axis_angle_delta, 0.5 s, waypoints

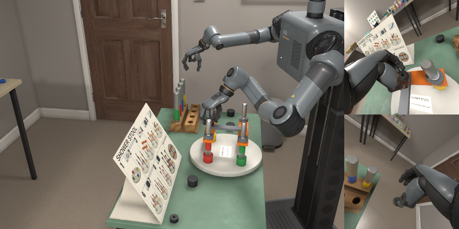R 430 -521 234, 0 -1 -100, 86 -51 0, 49, tips 17 14 124, 26 79 124, 6 80 125, -13 41 67. L 453 -7 179, 0 0 -100, -99 -17 0, 31, tips 17 -23 123, 26 -70 124, 6 -70 124, -13 -40 67. Base. Camera 801 1314 916, -12 -88 -46, -99 15 -3

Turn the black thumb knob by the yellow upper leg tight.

right position: 0.0 0.0 0.0; gripper: 4.9; thumb: 0.0 0.0 0.0; index: 0.0 0.0 0.0; middle: 0.0 0.0 0.0; ring: 0.0 0.0 0.0
left position: -0.1 -0.1 -0.1; rotation: -0.02 0.01 -1.00 27.4; gripper: 0.7; thumb: 0.3 -3.5 -1.3; index: -0.1 2.0 -0.6; middle: 0.0 1.9 -0.8; ring: 0.0 0.0 -0.3
base: 0.0 0.0 0.0
